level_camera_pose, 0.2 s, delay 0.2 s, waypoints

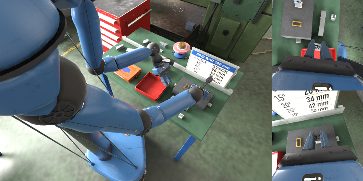R 346 752 519, 50 65 57, 75 0 -66, 23. L 148 737 570, 39 82 -41, -72 0 -69, 23. Base. Camera 848, -5 82 57, 100 6 0
R587688380550565557575500434023 L537684393539582459428500431023 B500500500

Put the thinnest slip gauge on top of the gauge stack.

R587690380550564558575500434042 L537684392539582459428500431013
